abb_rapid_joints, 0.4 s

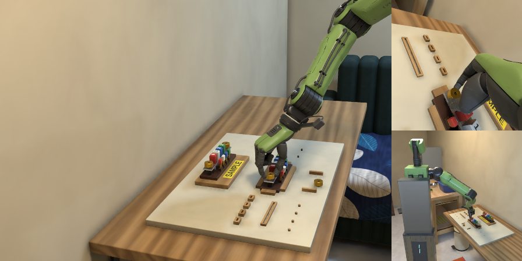R joints -43 56 96 -26 75, 275 -493 889, 2 -3 -100, 90 -44 3, 9, tips 14 30 124, 15 64 125, 6 43 72, -10 40 63. Torso joints 885. Base. Camera 1256 348 1491, -61 -71 -34, -75 66 -5
MoveAbsJ [-42.9,56.3,95.7,-26.3,74.8], vmax, fine, tool0;
g_MoveTo 8.7;
Set_thumb [14.4,29.7,123.8];
Set_index [15.3,63.6,124.9];
Set_middle [6.5,43.3,71.6];
Set_ring [-9.9,40.4,63.4];
Set_torso [885.3];
Set_base [0.0,0.0,0.0];

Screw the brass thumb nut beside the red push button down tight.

MoveAbsJ [-30.3,45.5,100.0,-65.2,94.5], vmax, fine, tool0;
g_MoveTo 0.0;
Set_thumb [16.4,43.7,119.9];
Set_index [17.3,51.1,120.9];
Set_middle [6.6,43.3,66.9];
Set_ring [-9.9,40.4,58.8];
Set_base [-0.1,0.0,0.0];
